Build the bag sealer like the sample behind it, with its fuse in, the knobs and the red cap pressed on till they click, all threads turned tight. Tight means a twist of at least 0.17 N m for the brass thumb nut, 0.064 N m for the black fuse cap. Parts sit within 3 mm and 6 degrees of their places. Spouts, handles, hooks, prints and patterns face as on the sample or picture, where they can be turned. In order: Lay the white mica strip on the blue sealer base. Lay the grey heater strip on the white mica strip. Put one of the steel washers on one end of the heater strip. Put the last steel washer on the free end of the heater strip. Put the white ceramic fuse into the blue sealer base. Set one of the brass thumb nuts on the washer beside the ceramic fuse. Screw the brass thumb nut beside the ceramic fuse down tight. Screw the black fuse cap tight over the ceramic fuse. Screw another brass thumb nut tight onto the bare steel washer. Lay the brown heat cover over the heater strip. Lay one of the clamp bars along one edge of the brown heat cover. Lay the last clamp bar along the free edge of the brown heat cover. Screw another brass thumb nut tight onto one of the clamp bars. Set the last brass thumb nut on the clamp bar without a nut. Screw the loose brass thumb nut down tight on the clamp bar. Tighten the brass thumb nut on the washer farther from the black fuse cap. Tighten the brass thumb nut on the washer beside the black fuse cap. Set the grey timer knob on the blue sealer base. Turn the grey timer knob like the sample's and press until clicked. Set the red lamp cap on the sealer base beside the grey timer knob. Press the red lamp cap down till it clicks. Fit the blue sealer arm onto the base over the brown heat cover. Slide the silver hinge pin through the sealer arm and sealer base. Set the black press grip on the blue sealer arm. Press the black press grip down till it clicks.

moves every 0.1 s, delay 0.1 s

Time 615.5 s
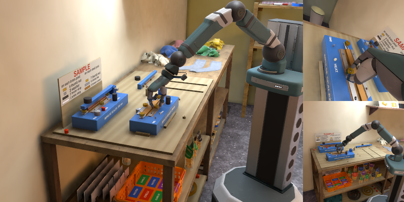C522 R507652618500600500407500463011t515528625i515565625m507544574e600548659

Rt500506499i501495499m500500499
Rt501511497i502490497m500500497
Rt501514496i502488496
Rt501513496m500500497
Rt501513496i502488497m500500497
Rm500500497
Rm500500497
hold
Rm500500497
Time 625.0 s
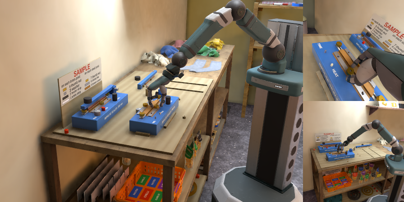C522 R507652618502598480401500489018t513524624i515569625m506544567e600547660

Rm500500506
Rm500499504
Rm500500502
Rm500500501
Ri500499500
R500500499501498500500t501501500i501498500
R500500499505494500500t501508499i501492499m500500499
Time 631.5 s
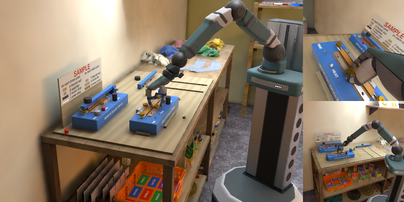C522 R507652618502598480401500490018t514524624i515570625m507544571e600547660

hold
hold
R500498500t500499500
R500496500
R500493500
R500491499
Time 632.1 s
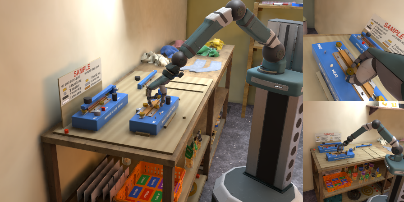C522 R507651618502598480401500490018t515524624i515570625m506543573e600547660

R497488494502496501500
R494487489505492502500
R490490484507489503500
R489494480508487503500
R489496479508486503500
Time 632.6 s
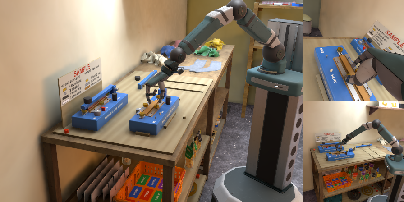C522 R505646615501599486402498480018t515523624i515570625m506543574e601547659

R489497480508486504500
R488498480508486504500
R488499479508486504500
R489500479508486504500
R490500479508486504500
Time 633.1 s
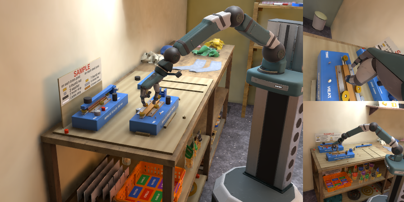C522 R498645604496600502411498455018t515523624i515570625m506543574e597555653

R489501479508486504500
R489502480507487505500
R490506482506488504500
R493509485505490503500
R496508492503495502500
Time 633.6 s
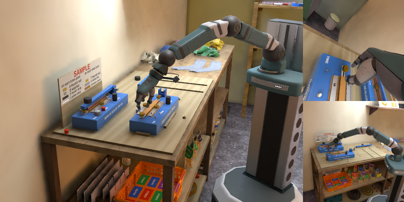C522 R492646594487598514425499434018t515523624i515570625m506543574e593565648

R498503497501498501500
hold
hold
R500505500
R499510500
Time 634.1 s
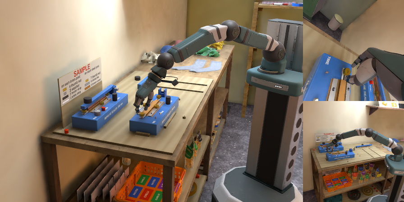C522 R491648592485598516428500430018t515523624i515570625m506543574e592569646

R499510500
R500507500
R501504501
hold
hold
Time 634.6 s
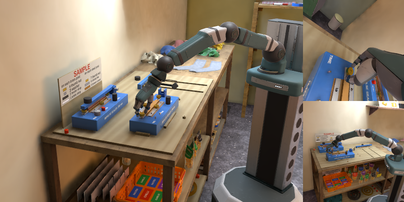C522 R491652592485598516428500431018t515523624i515570625m506543574e591571646

hold
Rt500505500i500496500
hold
Ri500496500
Rt500504500i500496500
Ri500496500
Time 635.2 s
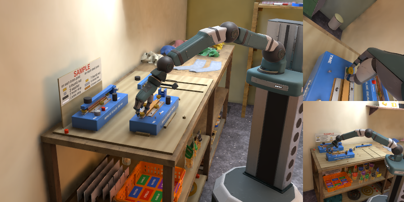C522 R491652592485598516428500431012t515528624i515566625m506543573e591571646

Rt500499500i500495500
Rt501500500i500499500
Rt501507498i501494498
Rt501514496i502488496m500500497
R500500500t501518495i502484495
Rt501516495i502485495m500500497
Rt501516495m500500497
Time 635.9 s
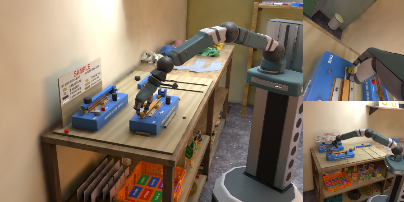C522 R491652592485598516428500431008t515530624i516563625m506543571e591571646

Rm500500497
Rm500500497
hold
R499500500498503499500t501520493i503481493m500500497
R499499500495508496500
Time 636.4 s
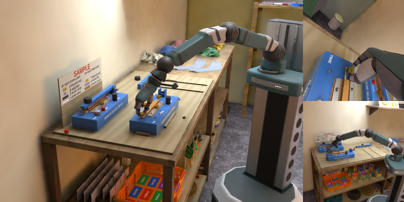C522 R491652592485598516428500431008t515530624i515563625m506543567e591571646

R498499500493512495500t502521493i503481493m500500497
R498499501492513494500m500501498
R498499501492513494500
R498500502492513495500
R499499502491514496500
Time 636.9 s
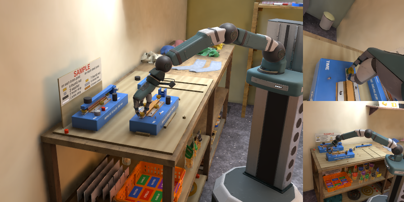C522 R491652592497600505415500448008t512530624i515562625m506544563e590572646

R499500502491514496500t507522493m500501499
R498500503491514496500
R498500503491514496500
R499500503491513497500
R499500504491513497500t511522493
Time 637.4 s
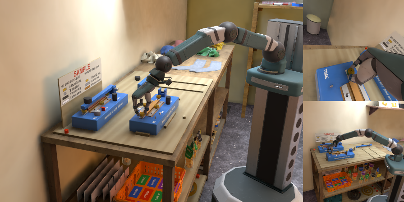C522 R491652592503599488404500471008t509530623i515562625m506545563e590571648

R499500504493510498500
R499500503496505499500t513522493
hold
hold
Rt514522493
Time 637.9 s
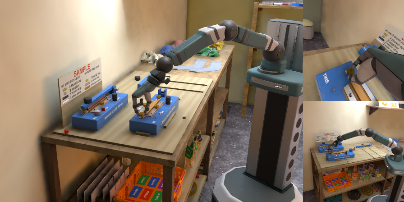C522 R491652592504598479402500482008t509530624i515562625m506545563e590569648

hold
R499500503
hold
R499500503
Ri503483494
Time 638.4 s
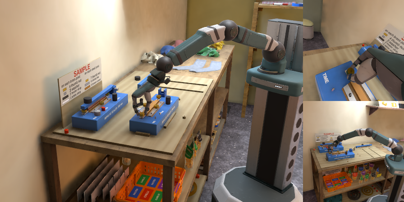C522 R491652593504598480402500481009t511530624i515562625m506545563e590569649

hold
hold
Rt506511497i500491497
Rt499500500i499500500
Rt500498500i500502500
Rt500496500i500504500
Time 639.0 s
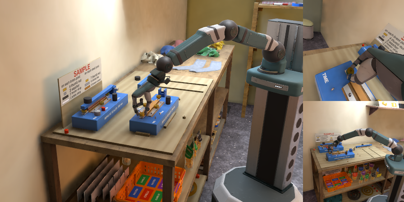C522 R490652593504598480402500482011t511529624i516564625m506545563e590569649

Rt502495500i500505500m500500502
Rt502496500m500499506
Rt502498500
R500500500500500500500t502500500m500500506
Rm500501504
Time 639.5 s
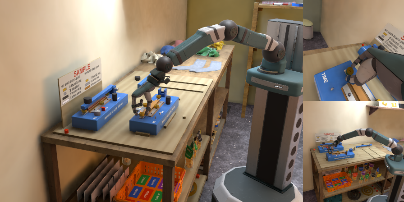C522 R490652593504598479402500482018t514524624i516569625m506544568e590569649

Rm500500502
Ri499500500m500500502
Rm500500502
Rm500500502
hold
Rm500499501
R500499499m500499501
hold
R501500499m500500501
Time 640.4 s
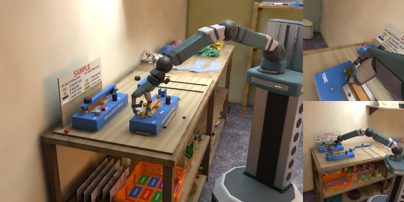C522 R490652593504598479402500482017t515524624i515570625m506544573e590569649

hold
hold
R500498500t500499500i500501500
R500496500
R500493500
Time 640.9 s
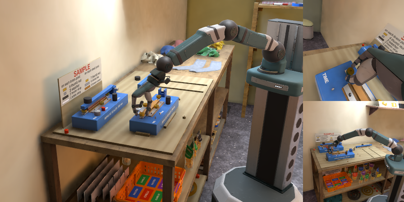C522 R491651593504598479402500482018t515524624i515570625m506543574e590569649

R500491502
R504488511502498501500
R509487523505496502500
R515489536508493504500
R518494546510491504500
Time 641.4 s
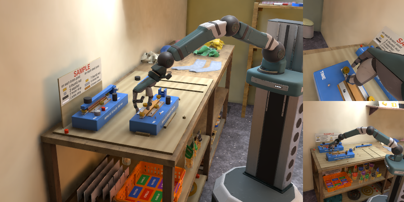C522 R492646598503598483402499479019t515523624i515571625m506543574e593562651

R519497550511491504500
R520498551511491504500
R520499551511491504500
R520500551511492503500
R519501551512492503500
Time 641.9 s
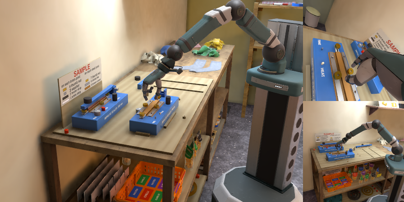C522 R502644624495600501407496463019t515523624i515571625m506543574e601546662

R518503549511492502500
R514507540509494502500
R510511529506496501500
R505508515504498500500
R501503506
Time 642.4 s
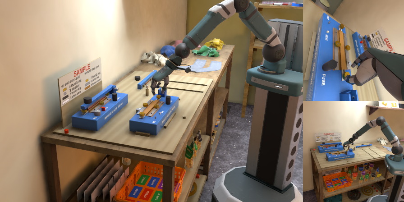C522 R510647646489598518412499452019t515523624i515571625m506543574e606539670

R500500502
hold
R500501500
R499505500
R499509501
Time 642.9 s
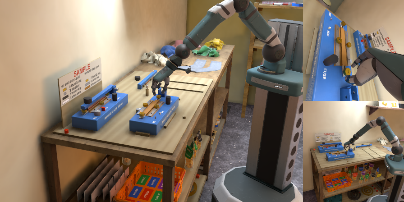C522 R511648648490598519413500451019t515523624i515571625m506543574e605539670

R500509501
R500506500
R500503500
hold
hold
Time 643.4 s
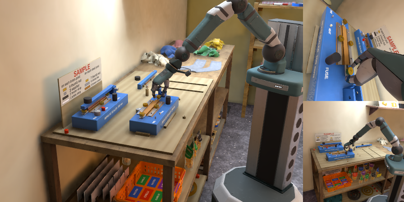C522 R511652648490598519413500452019t515523624i515571625m506543574e604540670

hold
Rt500505500i500495500
hold
Ri500495500
Rt500504500i500495500
Ri500495500
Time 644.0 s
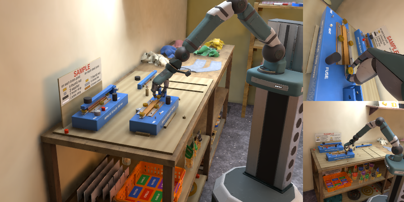C522 R511652648490598519412500452012t515528624i515566626m506543574e604540670

Rt500499500i500497500
Rt501505499i501494498m500500499
Rt501512497i502488496m500500497
Rt502517495i503484494
Rm500500497
Rt502516495i503484495m500500497
Rm500500497
Rm500500497
hold
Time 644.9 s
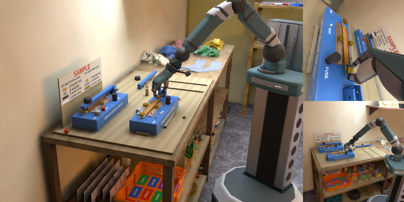C522 R511652648490598519412500452008t515530624i516563625m506544569e604540670

Rm500500497
R500500500498503499500t502520493i502480492m500500497
R500500500495508498500i503479492m500500497
R500500500492511497500t502521493i503478492m500501497
R500500501491513496500
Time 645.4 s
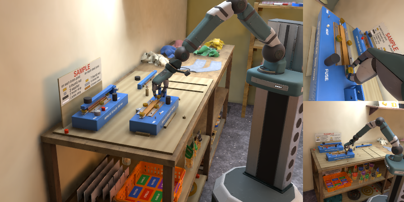C522 R511652648493599515409499458008t514530624i517562625m507544564e604540670

R499500501491514496500t504521493
R499500502491514497500
R500500503491514498500
R500500503490514498500t508521493
R500500503490514498500
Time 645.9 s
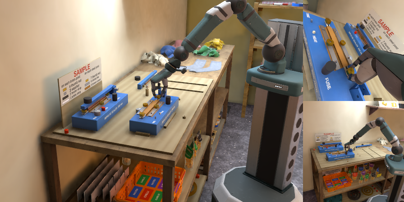C522 R511652648500600498402499482008t510531624i516562625m507545563e603541671

R500500504490514499500t511521493
R500500504490514499500
R501500504490513500500
R501501504493510500500t514521493i503479492
R501501503496505500500
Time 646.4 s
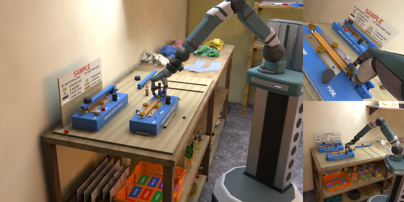C522 R511652648498598481400499506007t508531623i516563626m507545563e603540672

hold
hold
R500500499500500500500
Rt512520493
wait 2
Rt511517494i501482493
Rt505507499i500492498
Rt500499500i501501500
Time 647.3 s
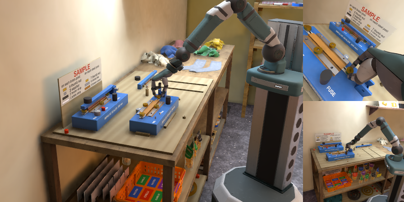C522 R511652649498598479400500509007t511532623i516562625m507545563e604540673

Rt500497500i501503500
Rt501496500i501504500
R500500500t503494501i500506500m500499504
R500500501t505494501m500499506
Rt503497501i499503500m500500507
